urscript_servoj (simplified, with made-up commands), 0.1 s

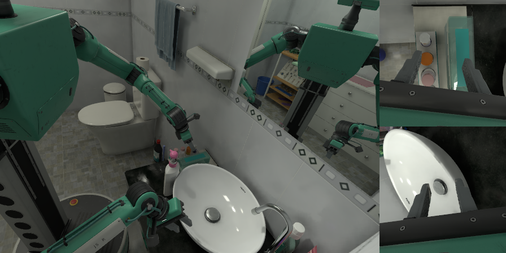R joints 9 32 -31 115 10 -71 123, 557 -219 184, 62 5 -78, -77 -12 -62, 40. L joints 38 41 -65 99 25 -71 70, 609 245 135, 46 8 -88, 22 -97 2, 66. Torso joints 738. Base. Camera 487 -559 852, 10 80 -60, 99 -3 13
right: servoj([0.1503, 0.5605, -0.5434, 2.0110, 0.1800, -1.2451, 2.1457])
right: rq_move(163)
left: servoj([0.6635, 0.7241, -1.1367, 1.7232, 0.4441, -1.2322, 1.2279])
left: rq_move(102)
set_torso([0.738])
set_base([0.000, 0.000, 0.0000])

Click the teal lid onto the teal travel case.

right: servoj([0.1501, 0.5606, -0.5435, 2.0120, 0.1797, -1.2456, 2.1460])
left: servoj([0.6941, 0.5985, -1.1279, 1.6494, 0.3996, -1.3708, 1.3593])
